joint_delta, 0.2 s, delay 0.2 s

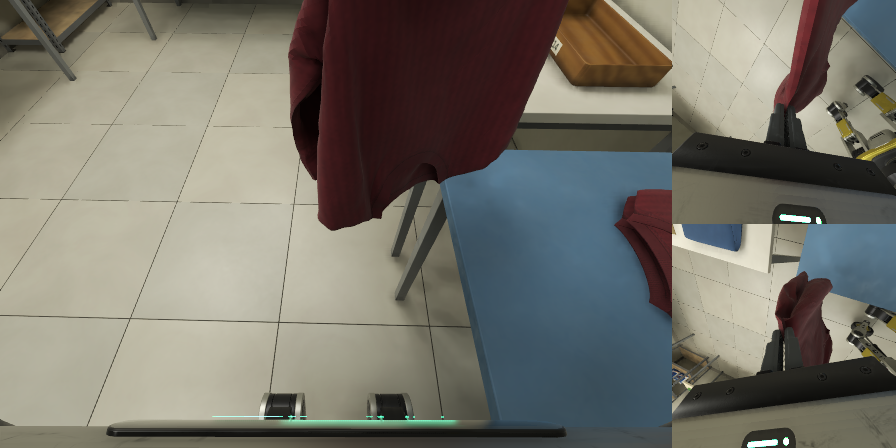R joints 129 42 -103 76 -69 91 100, 527 -237 1213, 31 14 -94, -85 -39 -34, 5. L joints 131 4 -93 77 -70 102 6, 426 -16 1211, 31 14 -94, -86 -38 -34, 3. Torso joints 402. Base. Head 0 56. Camera 111 0 1262, 56 0 -83, 0 -100 0

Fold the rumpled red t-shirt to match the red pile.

R501502500501500501499495 L500498500499500500502497 B501500397
